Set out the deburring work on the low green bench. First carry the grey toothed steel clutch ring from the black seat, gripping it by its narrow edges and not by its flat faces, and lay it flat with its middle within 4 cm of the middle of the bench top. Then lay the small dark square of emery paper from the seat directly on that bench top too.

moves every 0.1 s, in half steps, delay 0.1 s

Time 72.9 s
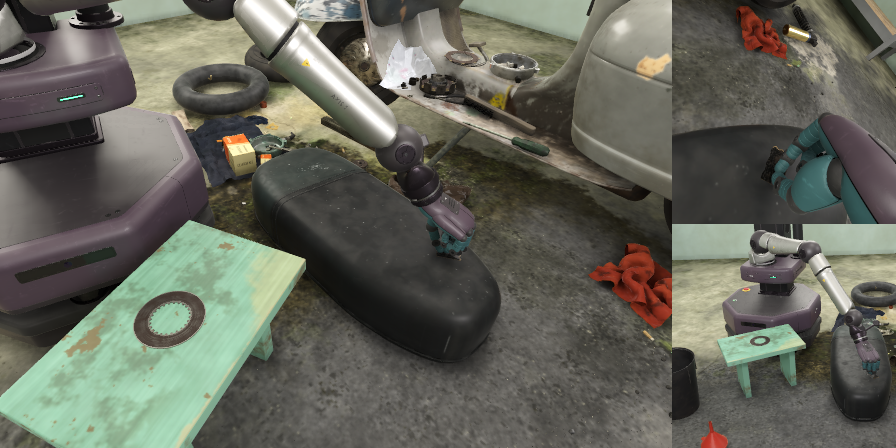C540 R554640401499600500596501473000t515539622i517555623m507543572r490540564l479539557e460530412

R496512500501500503500t500487503i499510503r500500502l500500502
Rt500488503i499509503
Rt500488502i499509502
R493516501i498510502
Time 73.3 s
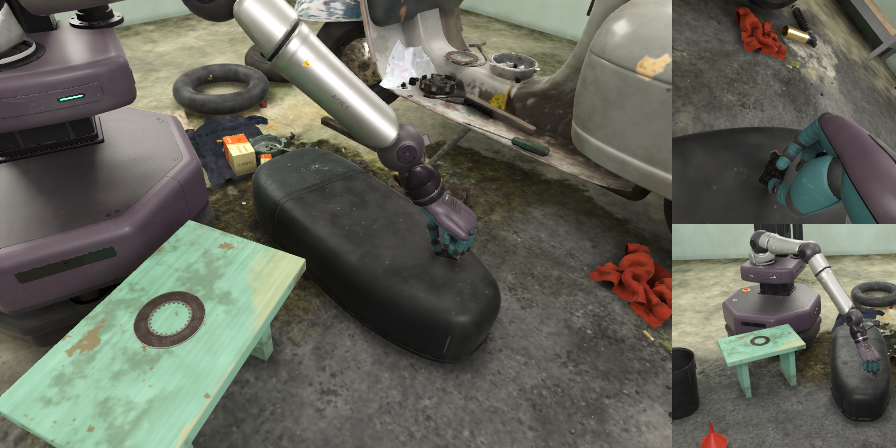C540 R554639401499600501596502473006t515531624i516559625m507544574r490540566l479539560e460530411

Rt499491501i498510502
Rt499493501i498510502
hold
Rt499496501i498511502
Rt500498501i499508502
Rt500507500i500499501
R492516499t500508499i500497500
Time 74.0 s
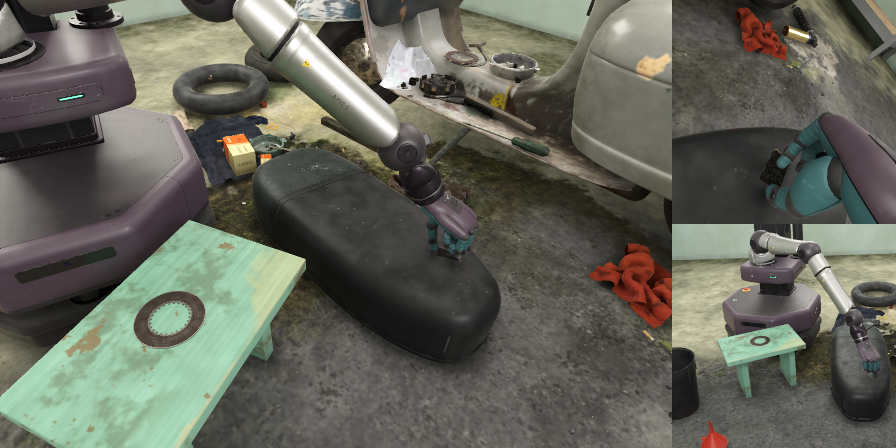C540 R554639401499600501596502473011t515526626i515561625m507544574r490540566l479539560e460530411

R492516499t500510499i500495500
R492514499t500509499i501494500
R489514500t500506500
Rt500505500i501493500
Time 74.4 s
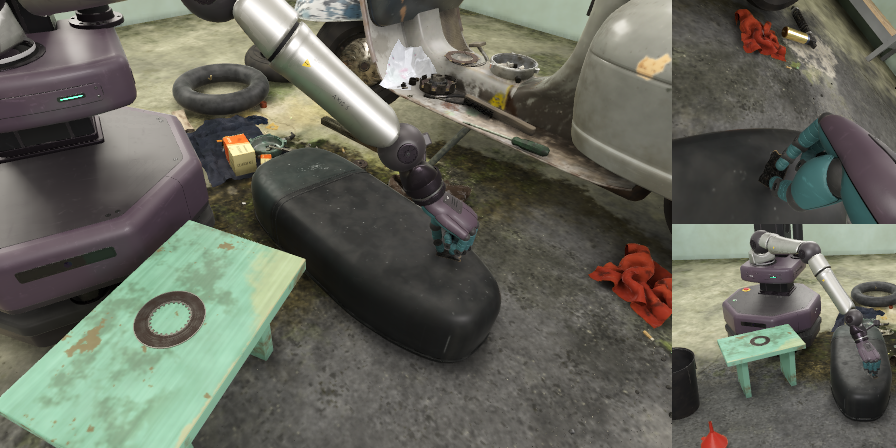C540 R555639401499600501596501473000t515537625i516559626m507544574r490540566l479539560e460530411

R489516500t500505500i501492499
Rt500506500i501491498
Rt500506499i501490497
R489516500t500505500
